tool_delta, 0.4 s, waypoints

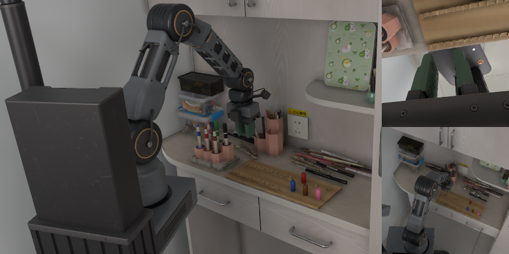R 114 611 1409, 6 100 7, 71 1 -70, 25. Base. Camera 776, -4 38 92, 99 11 0

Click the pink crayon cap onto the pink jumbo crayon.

R465659531499493500500 B500500500
